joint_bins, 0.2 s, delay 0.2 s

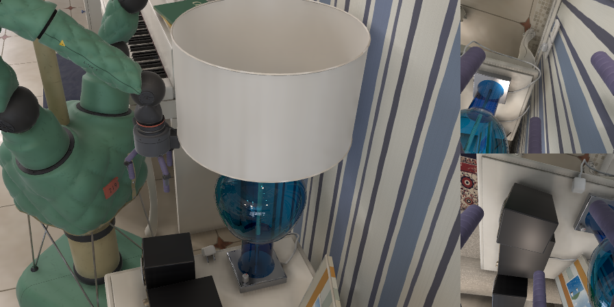R joints -16 0 31 108 -25 50 34, 402 -117 298, 0 0 -100, 0 100 0, 102. L joints 3 15 9 105 -25 53 12, 484 259 305, 0 0 -100, 0 100 0, 102. Torso joints 66. Camera 1009 -871 1070, -38 71 -59, 88 48 1

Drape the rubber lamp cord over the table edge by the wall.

135 117 128 139 127 126 122 255 122 128 135 134 123 116 162 230 128
